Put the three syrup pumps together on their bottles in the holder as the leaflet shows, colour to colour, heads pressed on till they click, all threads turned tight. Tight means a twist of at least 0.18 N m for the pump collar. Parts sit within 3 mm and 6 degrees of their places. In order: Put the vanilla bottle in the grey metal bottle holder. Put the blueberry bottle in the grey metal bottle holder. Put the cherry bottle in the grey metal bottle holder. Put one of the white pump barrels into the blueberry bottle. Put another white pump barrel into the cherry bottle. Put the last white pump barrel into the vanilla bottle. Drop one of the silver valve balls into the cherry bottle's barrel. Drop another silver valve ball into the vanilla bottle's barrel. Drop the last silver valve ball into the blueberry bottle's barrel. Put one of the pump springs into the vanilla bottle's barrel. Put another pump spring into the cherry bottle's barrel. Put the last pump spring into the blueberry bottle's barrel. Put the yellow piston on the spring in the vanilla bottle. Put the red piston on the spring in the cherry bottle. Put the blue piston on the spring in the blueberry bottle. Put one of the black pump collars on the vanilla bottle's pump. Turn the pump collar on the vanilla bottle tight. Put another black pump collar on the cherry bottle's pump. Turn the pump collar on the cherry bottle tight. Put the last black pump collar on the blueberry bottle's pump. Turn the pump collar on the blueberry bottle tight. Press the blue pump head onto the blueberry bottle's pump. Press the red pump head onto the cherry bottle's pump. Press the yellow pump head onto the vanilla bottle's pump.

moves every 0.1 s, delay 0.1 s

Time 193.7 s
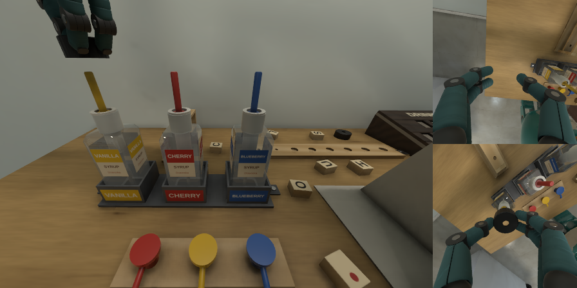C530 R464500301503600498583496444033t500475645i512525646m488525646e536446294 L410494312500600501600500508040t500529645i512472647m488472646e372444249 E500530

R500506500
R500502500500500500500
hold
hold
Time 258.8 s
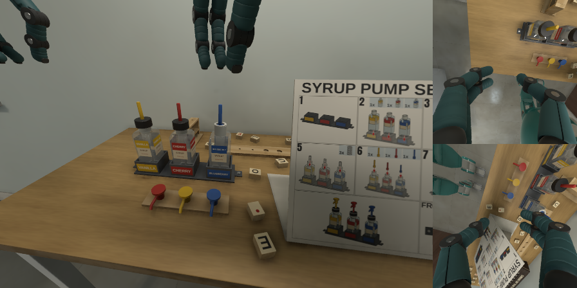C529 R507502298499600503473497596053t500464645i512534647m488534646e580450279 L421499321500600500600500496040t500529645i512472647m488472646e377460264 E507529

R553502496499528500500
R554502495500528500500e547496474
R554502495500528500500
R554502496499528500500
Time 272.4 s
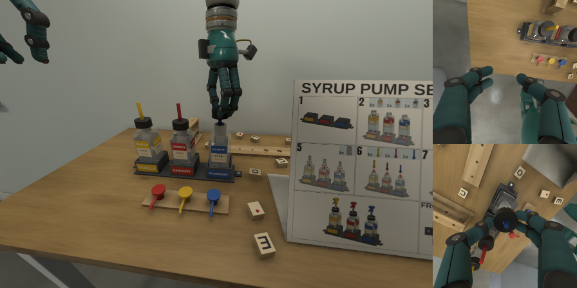C529 R506528336501600497541497409033t500475645i512525646m488525646e557470284 L421499321500600500600500496040t500529645i512472647m488472646e377460264 E507529

R501509500
hold
hold
R500500500
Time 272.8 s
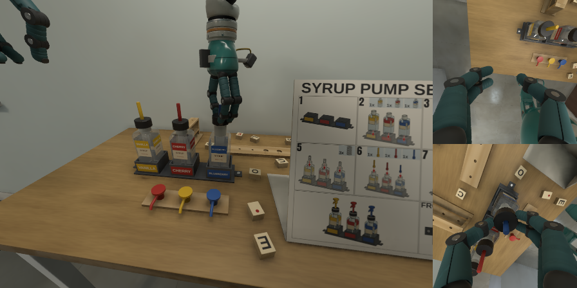C529 R507531336501600497541497409033t500475645i512525646m488525646e557472284 L421499321500600500600500496040t500529645i512472647m488472646e377460264 E507529

hold
hold
R502500501498500505500
R503500501496500510500
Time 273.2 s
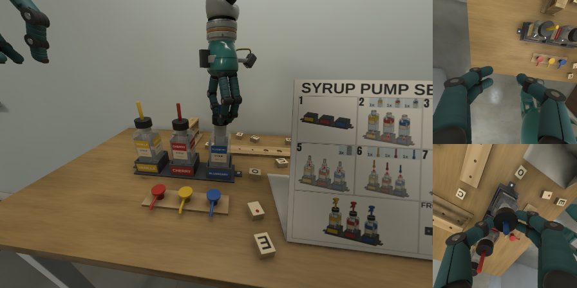C529 R506532336500600496541497409033t500475645i512525646m488525646e557472284 L421499321500600500600500496040t500529645i512472647m488472646e377460264 E507529

R504501501496500509500
R502502501497500506500
R500502501
R499502500
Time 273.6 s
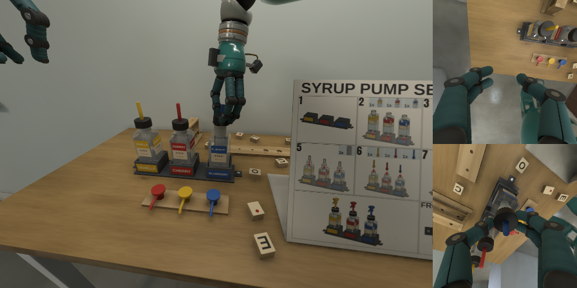C529 R507532336488599491541497409033t500475645i512525646m488525646e561475284 L421499321500600500600500496040t500529645i512472647m488472646e376460264 E507529

hold
R499501499
hold
R498501499i500484496m500482494
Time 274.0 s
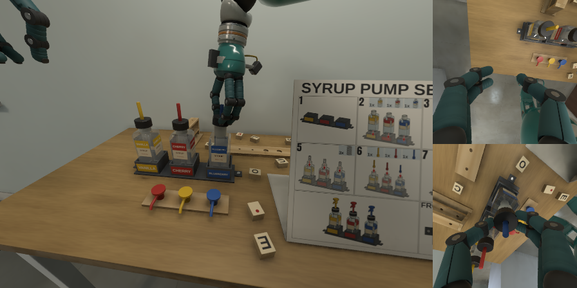C529 R507533336488599491542497409033t500475645i512525646m488525646e561475283 L421499321500600500600500496040t500529645i512472647m488472646e376460264 E507529

R498501499501500498500
R499502499502500496500
R499502500503500493500
R499503500504500490500
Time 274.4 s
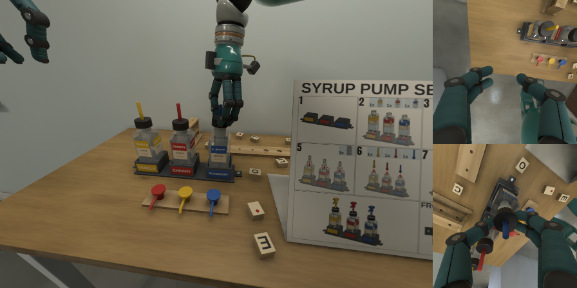C529 R507533336493599493541497409033t500475645i512525647m488525646e560475284 L421499321500600500600500496040t500529645i512472647m488472646e377460264 E507529

R498501499503500493500
R499500500
hold
hold
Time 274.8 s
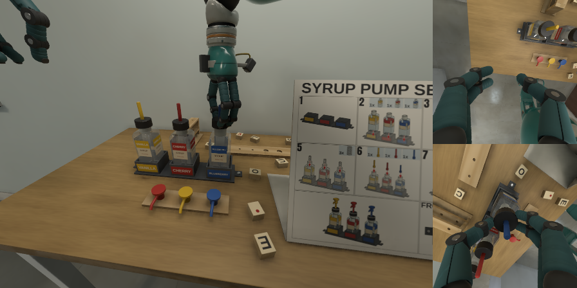C529 R506534336501600497541497409033t500475645i512525647m488525646e557474284 L421499321500600500600500496040t500529645i512472647m488472646e377460264 E507529

hold
R500502499
R500504499
hold
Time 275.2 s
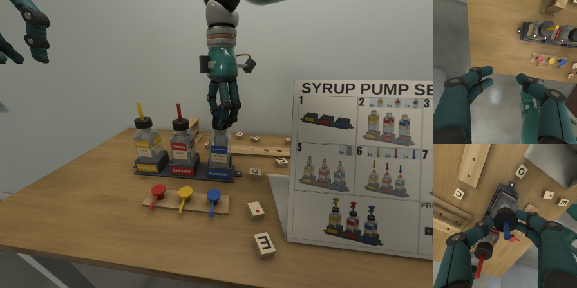C529 R506534336501600497541497409033t500475645i512525647m488525646e557474284 L421499321500600500600500496040t500529645i512472647m488472646e377460264 E507529

R500501501500502500500
R500501500500511500500
R500501500500522500500e502498500
R501501500500534500500
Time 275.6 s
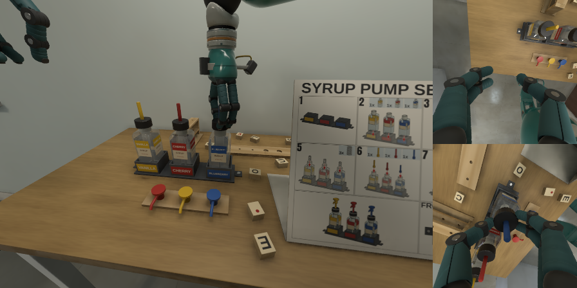C529 R506535336500600497530497405033t500474645i512525647m488525646e557475284 L421499321500600500600500496040t500529645i512472647m488472646e377460264 E507529

R501501500499544500500
R501501500499550500500
R500501499500552500500e507500500
R500500499500552501500
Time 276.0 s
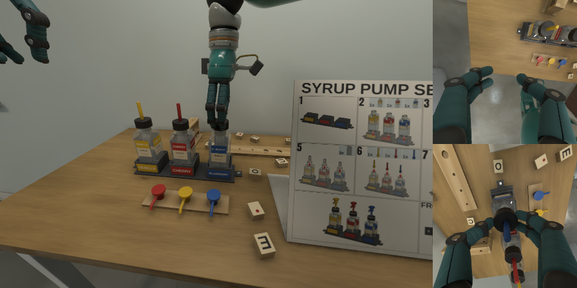C529 R507535336499600497464497407033t500474645i512525647m488525646e559475284 L421499321500600500600500496040t500529645i512472647m488472646e377460264 E507529

R500500499499552501500
R500501500499552501500
R500501499499552500500e505499500
R500500499499553500500
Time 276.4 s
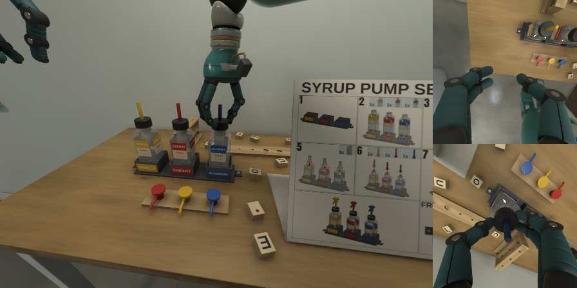C529 R507535336497600499408497460033t500474645i512525647m488525646e562475284 L421499321500600500600500496040t500529645i512472647m488472646e376460264 E507529

R500500499500553500500
R500501499500552500500
R500501499499552501500
R499501499499552501500e500499499
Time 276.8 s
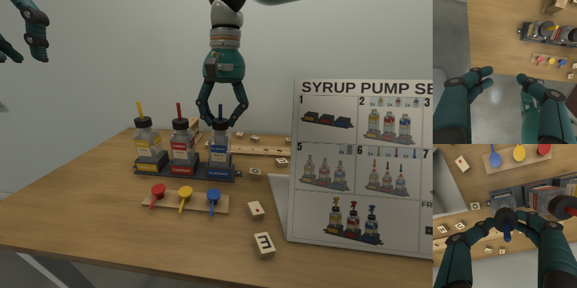C529 R507535335498600502408497538033t500474645i512525647m488525646e563475284 L421498321500600500600500496040t500529645i512472647m488472646e376460264 E507529

R499501500500553500500
R499501500500553500500
R499501500499552501500
R499501500499552501500
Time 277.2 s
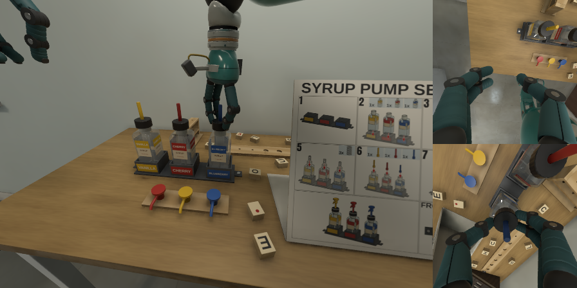C529 R507535335500600503463497593033t500474645i512525647m488525646e562475284 L421499321500600500600500496040t500529645i512472647m488472646e377460264 E507529

R499501500500552500500e497499500
R499501500500552500500
R499501500500553500500
R500501501499553500500
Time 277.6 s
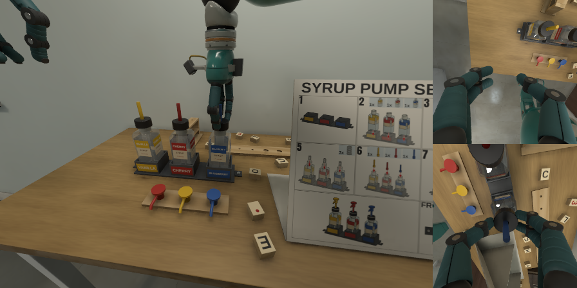C529 R506535335502600503540497592033t500475645i512525647m488525646e561476284 L421499321500600500600500496040t500529645i512472647m488472646e377460264 E507529

R500501501499552501500e495500500
R500501500500552500500
R500501500500552500500
R500501501499551500500
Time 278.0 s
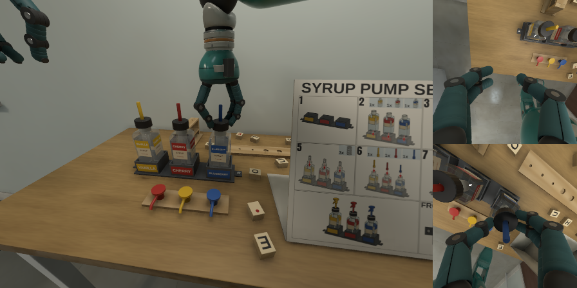C529 R506535335503600501593497536033t500474645i512525647m488525646e558476283 L421499321500600500600500496040t500529645i512472647m488472646e377460264 E507529

R500501501499549500500
R500501500500540500500e499500500
R500501500500528500500
R500501500500515500500
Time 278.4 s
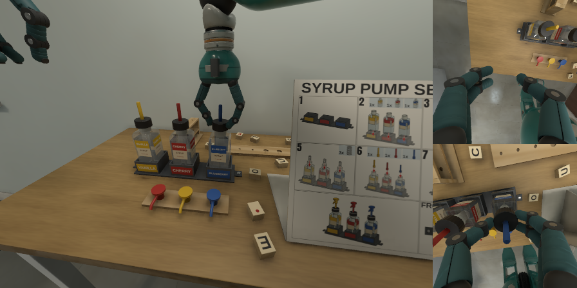C529 R506535336503600498596496471033t500474645i512525647m488525646e557477283 L421499321500600500600500496040t500529645i512472647m488472646e377460264 E507529

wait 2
Rt500516495i500488497m500487496
Rt500505499i500496499m500495499
Rt500499500i500501500m500501500
Rt500498500i500502500m500502500
Rt500497500i500503500m500503500
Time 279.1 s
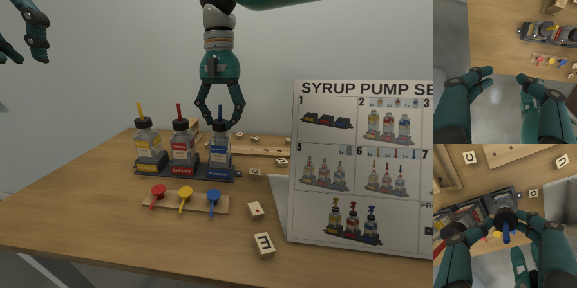C529 R506535336503600498593496463036t500473645i512526647m488526646e557477283 L421499321500600500600500496040t500529645i512472647m488472646e377460264 E507529

Rt500496500i500504500m500504500
Rt500492500i500508500m500507500
R500499501t500494500i500506500
hold
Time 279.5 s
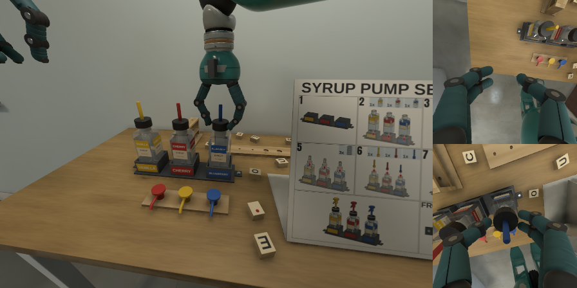C529 R506536336503600498593496463047t500467645i512532647m488531646e557477283 L421499321500600500600500496040t500529645i512472647m488472646e377460264 E507529

Ri500501500
R500500500500498500500
R500500500500489500500
R500500500500478500500
